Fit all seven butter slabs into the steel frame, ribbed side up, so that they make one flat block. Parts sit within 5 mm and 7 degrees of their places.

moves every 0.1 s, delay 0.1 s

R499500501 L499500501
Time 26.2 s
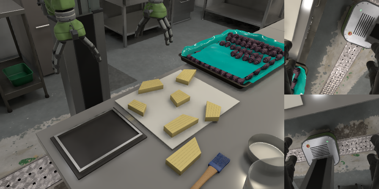C536 R442597433507600496413504451126t518426647i518574647m482574647r482426647e407565501 L511600495498600496412500548126t518574647i518426647m482426647r482574647e482566563

hold
Re502504495
hold
hold
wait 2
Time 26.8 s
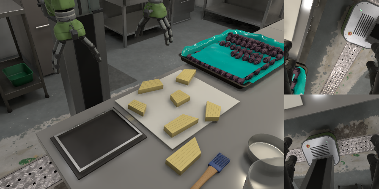C536 R442597433507600496413504451126t518426647i518574647m482574647r482426647e407566501 L511600495498600496412500548126t518574647i518426647m482426647r482574647e482566563

B501502500
B505511500
B510524500
B516536500
B520546500
B523553500
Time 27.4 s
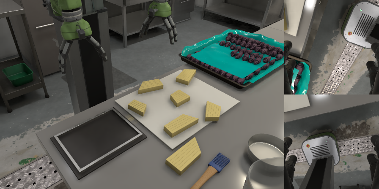C536 R450598436508600496413505451126t518426647i518574647m482574647r482426647e416566504 L519600497498600496412500548126t518574647i518426647m482426647r482574647e491566566

B525557500
B525557500
B523554500
B520546500
B516537501
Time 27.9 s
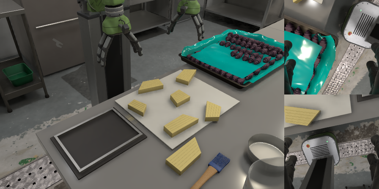C536 R482597447507600496413504451126t518426647i518574647m482574647r482426647e446566514 L551601508497600496412500548126t518574647i518426647m482426647r482574647e520566577

B511525500
B505512500
hold
hold
hold
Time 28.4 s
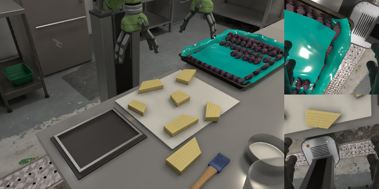C536 R494597451507600495413504451126t518426647i518574647m482574647r482426647e458566518 L562601513497600496412500548126t518574647i518426647m482426647r482574647e532566581

hold
hold
hold
hold
hold
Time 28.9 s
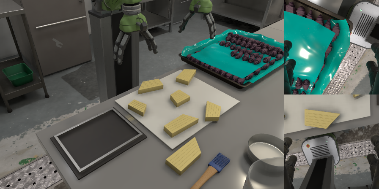C536 R493597451507600496413504451126t518426647i518574647m482574647r482426647e457566518 L562600512498600496412500548126t518574647i518426647m482426647r482574647e532566581

R503502492500504500500t500502500i500499500m500499500r500501500 L501499494
R510503483500509500500t500507500i500493500m500493500r500507500e510500479 L505500486
R517505472500515501500t500512500i500488500m500488500r500512500e515497470 L509501480
R521507466501520501500t500511500i500489500m500489500r500511500e518496465 L513501479500499500500
R523508463501525501500t500508499i500490499m500490499r500510499e521497461 L524500484500495500500
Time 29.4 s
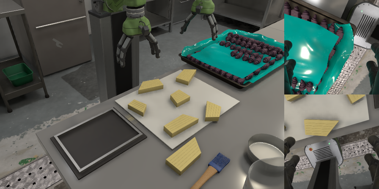C536 R497599444506600495407503462116t518434647i518566647m482566647r482434647e461566511 L564600507498600496412500548126t518574647i518426647m482426647r482574647e535566575

R522507462500528500500t500505500i500489500m500489500r500511500 L537499492499491500500
R522506462500529500500t500505500i500489500m500489500r500511500 L548499503499487500500
R522506463500530500500t500506500i500488500m500488500r500512500 L554499513499484499500
R522506464500530500500t500507500i500489500m500489500r500511500 L553499526500482499500
R521506465500530500500t500508500i500490500m500490500r500510500 L550499537500481499500
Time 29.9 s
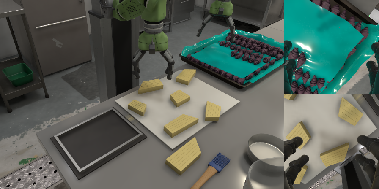C536 R509603424501600497401502511088t518445647i518549647m482549647r482451647e472565491 L584601504498600495405499531126t518574647i518426647m482426647r482574647e543565567

R521506464500530500500t500508500i500495500m500495500r500505500 L546500544500481499500
R522506463500530500500t500509500i500496500m500496500r500504500e514494477 L542500547500482499500e511498509
R523506460500529499500t500504500i500499500m500499500r500501500 L538500548501482499500
R524507459501528499500t500504500i500488499m500488499r500512499 L533500548501483499500
R522506461500524499500t500502500i500499500m500499500r500501500 L527499544501485499500
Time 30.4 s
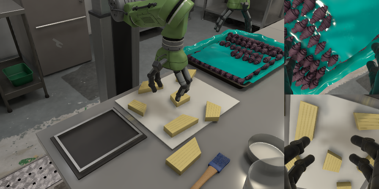C536 R522608402499600500424500564066t518457647i518539647m482539647r482461647e486556467 L610600529500600495400499495126t518574647i518426647m482426647r482574647e549565573

R518506469499518499500t500505499i500495499m500495499r500505499 L520500537501488499500
R510502483t500503500i500504500m500505500r500496500 L511500522501493499500
R502499495498503499500 L503499509500497500500
hold
Ri500502500r500498500
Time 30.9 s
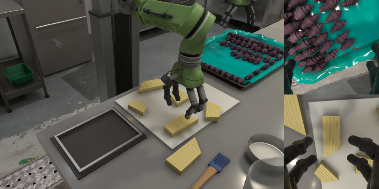C536 R529610390499600500439500579059t518462647i518537646m482538646r482463646e491549459 L618600541500600495402499480126t518574647i518426647m482426647r482574647e551565575

hold
R500500502500500500500
R500506502
R499515502 L499500501
R498523503
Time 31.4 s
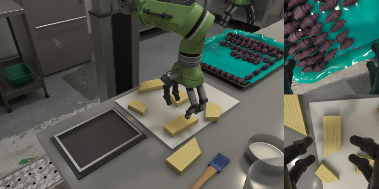C536 R529611390500600499439500579061t518462647i518538646m482539646r482462646e491549459 L618600541501600495402500480126t518574647i518426647m482426647r482574647e551565575

R499526503500500499500
R499525503
R499520502
R499516502
R499512502
